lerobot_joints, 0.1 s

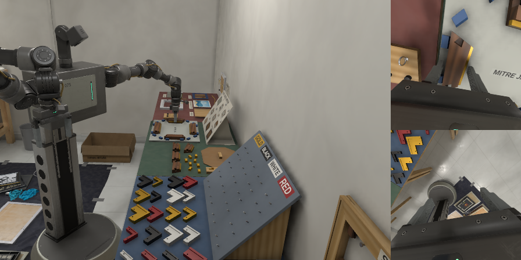R joints 147 45 -132 113 -78 35 147, 450 -374 1172, 0 0 -100, 0 -100 0, 110. L joints 75 96 -119 56 -52 24 -89, 149 839 836, 0 0 -100, 55 -83 0, 56. Torso joints 756. Base. Camera 1412 -1010 1643, -47 80 -37, 85 52 5
{"right_j1.pos": 146.6, "right_j2.pos": 45.4, "right_j3.pos": -132.1, "right_j4.pos": 113.4, "right_j5.pos": -78.3, "right_j6.pos": 34.5, "right_j7.pos": 147.2, "right_grip.pos": 100, "left_j1.pos": 75.3, "left_j2.pos": 96.2, "left_j3.pos": -118.7, "left_j4.pos": 55.8, "left_j5.pos": -52.5, "left_j6.pos": 24.1, "left_j7.pos": -89.1, "left_grip.pos": 51, "t1.pos": 756.1, "forward.pos": 0.0, "left.pos": 0.0, "turn_left.pos": 0.0}

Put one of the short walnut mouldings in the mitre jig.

{"right_j1.pos": 146.6, "right_j2.pos": 45.4, "right_j3.pos": -132.2, "right_j4.pos": 113.4, "right_j5.pos": -78.3, "right_j6.pos": 34.5, "right_j7.pos": 147.1, "right_grip.pos": 100, "left_j1.pos": 75.9, "left_j2.pos": 98.8, "left_j3.pos": -111.0, "left_j4.pos": 59.8, "left_j5.pos": -59.5, "left_j6.pos": 18.7, "left_j7.pos": -93.3, "left_grip.pos": 51, "t1.pos": 756.2, "forward.pos": 0.0, "left.pos": 0.0, "turn_left.pos": 0.0}
